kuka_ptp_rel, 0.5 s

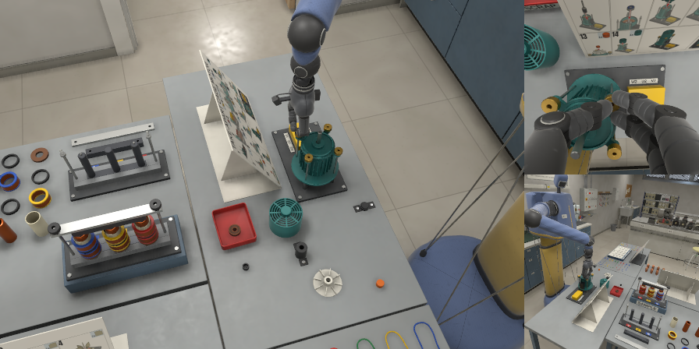R joints 100 55 -122 110 -66 -2 -121, 676 -392 204, -1 0 -100, -11 -99 0, 0, tips 0 -10 176, 15 10 178, -15 10 178. Torso joints 895. Base. Camera 1033 484 1357, -15 -54 -83, -96 27 0

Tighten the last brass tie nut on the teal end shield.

PTP_REL {A1 -3.16, A2 0.88, A3 4.21, A4 -0.26, A5 -2.08, A6 -1.30, A7 51.15}
SET_torso({t1 3.5})
